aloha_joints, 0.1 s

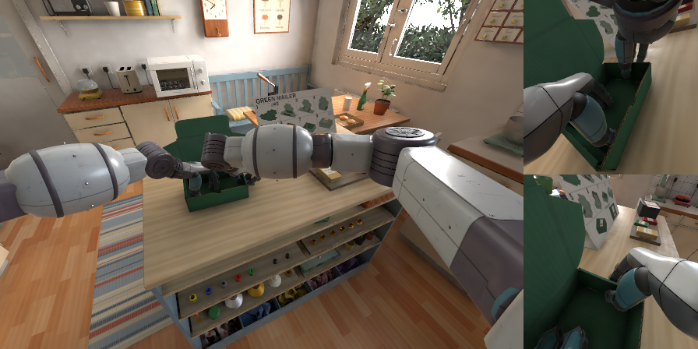R joints 104 33 -91 95 47 -102 153, 818 -159 38, 35 12 -93, 9 -99 -9, 3, tips 23 49 151, 29 73 154, 5 73 153. L joints 111 32 -101 89 79 -37 23, 807 -23 24, -6 -13 -99, -76 65 -4, 61, tips 21 -17 153, 30 -98 155, 6 -99 155. Torso joints 459. Base. Head -19 38. Camera 205 -29 551, 75 -26 -61, -33 -95 0
[1.930, 0.566, -1.763, 1.551, 1.384, -0.646, 0.408, 0.51, 0.021, -0.017, 0.153, 0.030, -0.098, 0.155, 0.006, -0.099, 0.155, 1.812, 0.579, -1.584, 1.658, 0.823, -1.777, 2.675, 0.03, 0.023, 0.049, 0.151, 0.029, 0.073, 0.154, 0.005, 0.073, 0.153, 0.459, 0.000, 0.000, 0.000, -0.331, 0.661]

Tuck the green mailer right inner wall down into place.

[1.905, 0.571, -1.766, 1.544, 1.366, -0.607, 0.399, 0.53, 0.016, -0.015, 0.153, 0.029, -0.098, 0.154, 0.006, -0.098, 0.154, 1.806, 0.587, -1.583, 1.649, 0.819, -1.763, 2.664, 0.00, 0.027, 0.072, 0.141, 0.029, 0.056, 0.146, 0.006, 0.064, 0.149, 0.459, 0.000, 0.000, 0.001, -0.330, 0.661]
